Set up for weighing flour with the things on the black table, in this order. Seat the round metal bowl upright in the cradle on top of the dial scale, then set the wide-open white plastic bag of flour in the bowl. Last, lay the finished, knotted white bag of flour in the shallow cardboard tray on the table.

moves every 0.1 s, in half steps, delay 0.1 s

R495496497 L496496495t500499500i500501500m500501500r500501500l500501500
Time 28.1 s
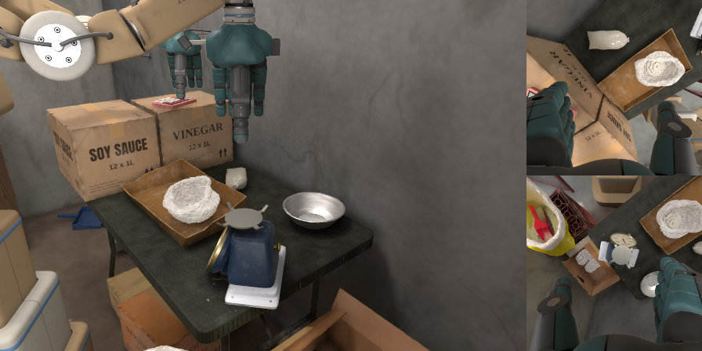C525 R489551437501600500493500600157t500404681i543593684m514593684r486593684l457593684e419515401 L435562570499600500508500400156t500597680i543407683m514407683r486407683l457407683e355523569

R502496486 L507496492499496498500t500494500i500506500m500506500r500506500l500506500
R508494468499502498500 L520498487496490495500t500488500i500512500m500512500r500512500l500512500
R518492445499504498500 L540502474493482491500t500489500i500512500m500512500r500512500l500512500
R526490423499506498500 L558506460489476489500t500490500i500511500m500511500r500511500l500511500
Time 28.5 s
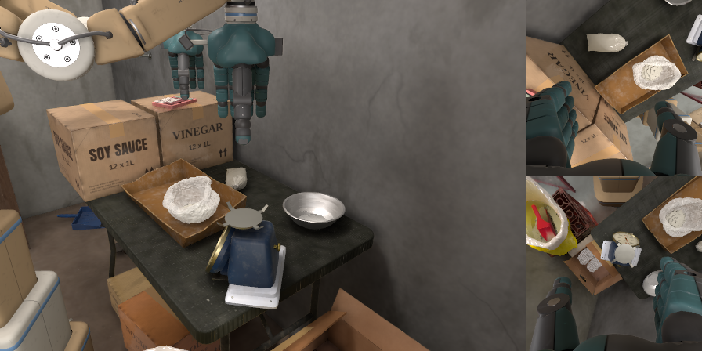C525 R492550431501600499495501600157t500404681i543593684m514593684r486593684l457593684e421514397 L440562567503600497515496401143t500587681i543418684m514418684r486418684l457418684e359525567

R531486407498508497500 L572508449487468487500t500490499i500511500m500511500r500511500l500511500
R534486400498508497500 L576510445486464488500t500490500i500511500m500511500r500511500l500511500
R532484398498508497500 L576510445485464487500t500490500i500511500m500511500r500511500l500511500
R528480399496508498500 L576510448485464487500t500490500i500511500m500511500r500511500l500511500
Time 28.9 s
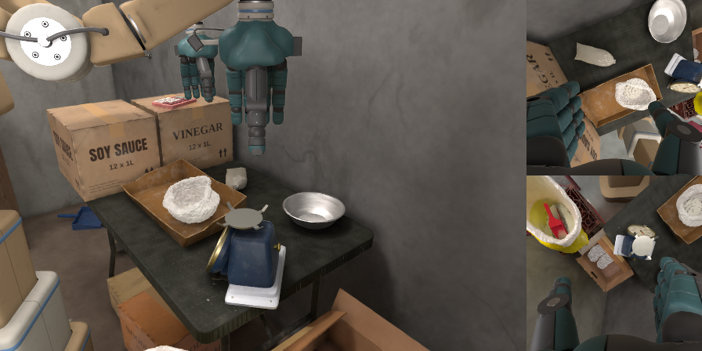C525 R501548410503600497501503600157t500404681i543593684m514593684r486593684l457593684e424512386 L457565556513598488539483409119t500576681i543431684m514431684r486431684l457431684e370530558

R524478400496508498500 L577510450486462485500t500490500i500511500m500511500r500511500l500511500
R522478399498508497500 L579510448485462484500t500490500i500511500m500511500r500511500l500511500
R519478394498508497500 L579512446485464484500t500490500i500511500m500511500r500511500l500511500
R514478395498508497500 L579510446486464485500t500490500i500511500m500511500r500511500l500511500
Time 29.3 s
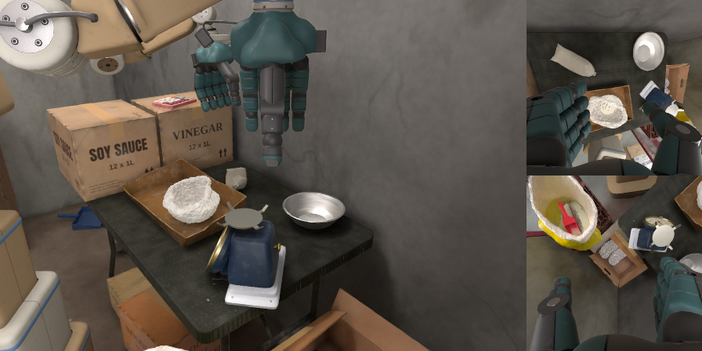C525 R507544388504600495506505600157t500404681i543593684m514593684r486593684l457593684e427507374 L475569544526595482560469426096t500566681i543444684m514444684r486444684l457444684e379535549

R511476395498508497500 L579510446486462485500t500490500i500512500m500512500r500512500l500512500
R508474397498508497500 L578510447485462484500t500490500i500512500m500512500r500512500l500512500
R504472401498508497500 L578510447485464484500t500490500i500512500m500512500r500512500l500512500
R501474408498508497500 L579510448485464484500t500489500i500513500m500513500r500513500l500513500
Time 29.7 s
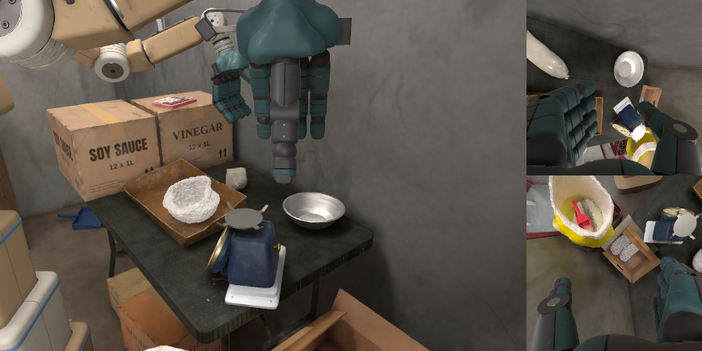C525 R510539366505600494512506599157t500404681i543593684m514593684r486593684l457593684e428502362 L494572532541589480574455449071t500556681i543458684m514458684r486458684l457458684e386538538

R498480423498508497500 L575510449486464485500t500489499i500512499m500512499r500512499l500512499
R497486444499506498500 L568508454487466487500t500489499i500506499m500506499r500506499l500506499
R495492468 L554506462490472487500t500488500i500505500m500505500r500505500l500505500
L536504474493482491500t500488500
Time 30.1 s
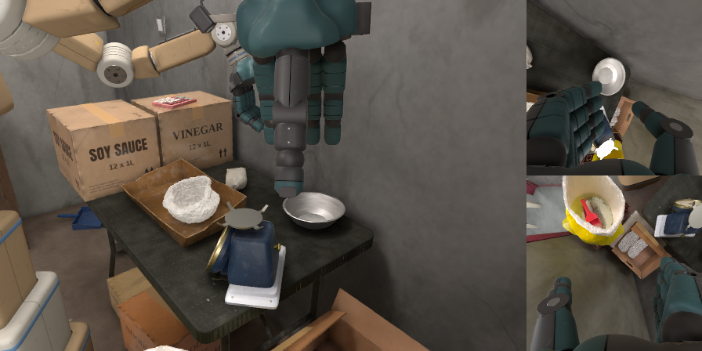C525 R511536353506600493516506598157t500404681i543593684m514593684r486593684l457593684e427498357 L510575522552583483579445473049t500544681i543469683m514469683r486469683l457469683e393539528

L519500488496490495500t500492500i500499500m500499500r500499500l500499500
Lt500493498i500504499m500504499r500504499l500504499
R491496502 L496496501500498497500t500497500i500501500m500501500r500501500l500501500
Lt500497500i500501500m500501500r500501500l500501500
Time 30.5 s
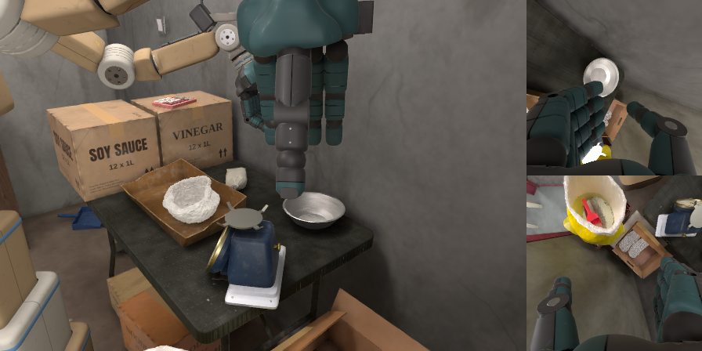C525 R511536353506600492516507598157t500404681i543593684m514593684r486593684l457593684e427498357 L513575520555582484579443478038t500536680i543471683m514471683r486471683l457471683e394540526

Lt500489497i500504499m500504499r500504499l500504499
R493500501 L497498500t500499500i500499500m500499500r500499500l500499500
R493508501e504490512 L497506500t500493499i500502500m500502500r500502500l500502500e517498492
R492518499e504502512 L497518500t500501502i500498501m500498501r500498501l500498501e515510493
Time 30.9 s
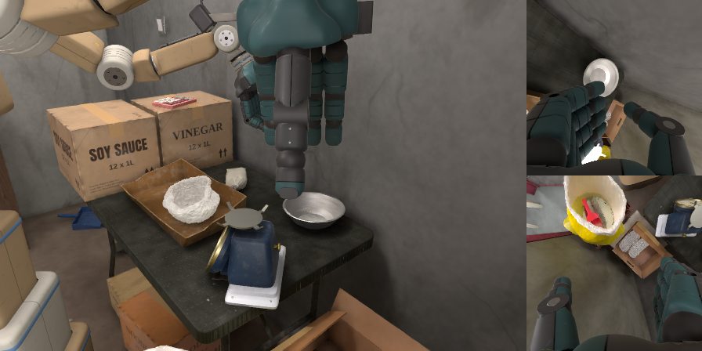C525 R511537353506600492516507598157t500404681i543593684m514593684r486593684l457593684e427499357 L513576520555582484579442478033t500531679i543472683m514472683r486472683l457472683e393541526

R492530499e504512512 L496530501t500501501e514522492
R493536501e504518512 L497536500e514528492
R493546501e504526512 L497544500i500499500m500499500r500499500l500499500e514532492
R492550499e504530512 L496548498e513534490
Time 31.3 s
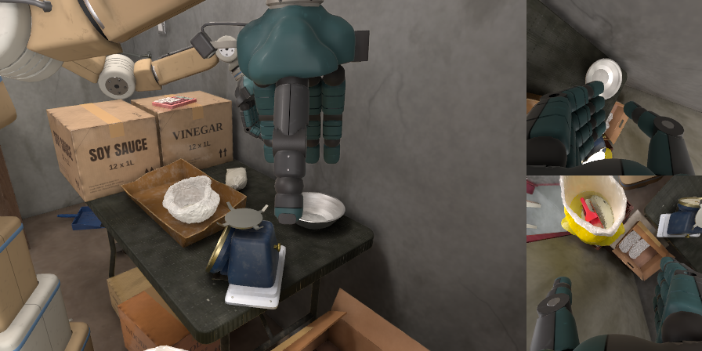C525 R511546353506600492516507598157t500404681i543593684m514593684r486593684l457593684e427507357 L513585521555582484579443478034t500531680i543471684m514471684r486471684l457471684e394549525

R492544499e504526512 L496542498e511532491
R493536501e504520512 L496536498e514530492
R493532501e507516512 L497530500e515528493
R493536501e507520512 L496534501e515530493
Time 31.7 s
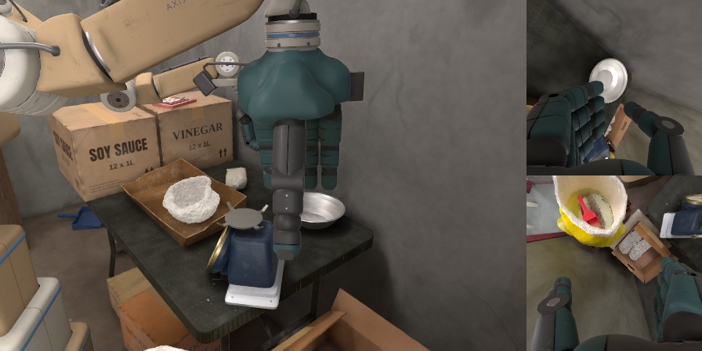C525 R511556353506600492516507598157t500404681i543593684m514593684r486593684l457593684e427517356 L513595520555582484579443478035t500532680i543471684m514471684r486471684l457471684e393558525

R494538499e506522511 L497536500e515530493
R494540499e506524511 L497540500e514532492
R493542498e506526511 L496540498e514532492
R492538499e506524511 L496536498e512530493
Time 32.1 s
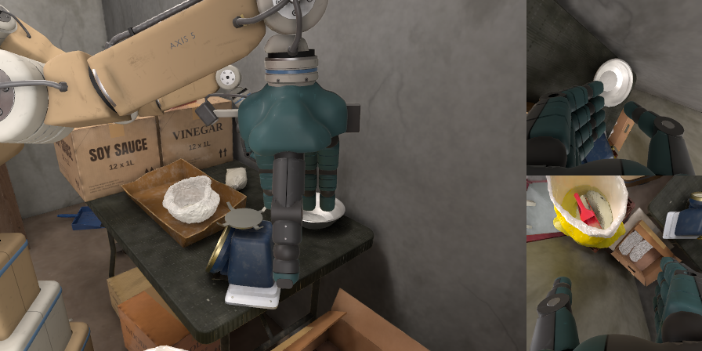C525 R511565353506600492516507598157t500404681i543593684m514593684r486593684l457593684e427527356 L513604521555582484579443478035t500532680i543471684m514471684r486471684l457471684e393568525

R493534501e506520511 L496532498e513528495
R493534501e506520511 L497534500e513528495
R493534501e506520511 L496534501e513528495
R494534499e506522511 L497534500e513528495
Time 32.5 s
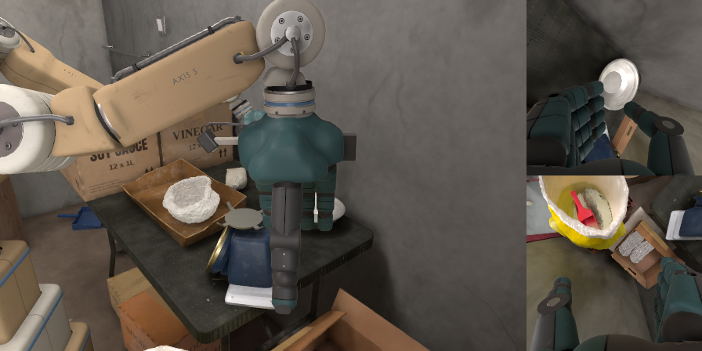C525 R511574353506600492516507598157t500404681i543593684m514593684r486593684l457593684e428536356 L513613521555582484579443478035t500532680i543471684m514471684r486471684l457471684e393576526

R494534499e506522511 L497534500e513530495
R494536499e506524511 L497536500e513532495
R493538501e507528509 L497536500e513534495
R493538501e507530509 L496536498e513534495
